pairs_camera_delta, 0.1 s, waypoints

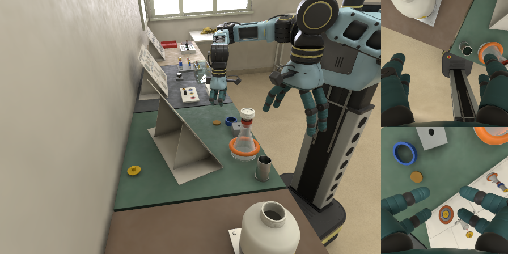R 122 -101 971, 4 84 54, -28 53 -80, 36, tips 19 -26 110, 19 27 112, -19 27 112, -19 -27 112. L 246 -28 529, 6 84 55, -48 -46 75, 112, tips 19 66 131, 19 -66 131, -19 -66 131, -19 66 131. Base. Camera 613, -6 -84 -54

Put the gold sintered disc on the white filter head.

R: position x=+4 y=+4 z=+70 rotation rx=+0.4 ry=-0.6 rz=-0.4 grip=-4 thumb thumb_x=+0 thumb_y=+0 thumb_z=-1 index index_x=+0 index_y=-1 index_z=-1 middle middle_x=+0 middle_y=-1 middle_z=-1 ring ring_x=+0 ring_y=+1 ring_z=-1 | L: position x=+0 y=+0 z=+0 rotation rx=-0.1 ry=+0.0 rz=+0.0 | base forward=+0 left=+1 turn_left=-0.1
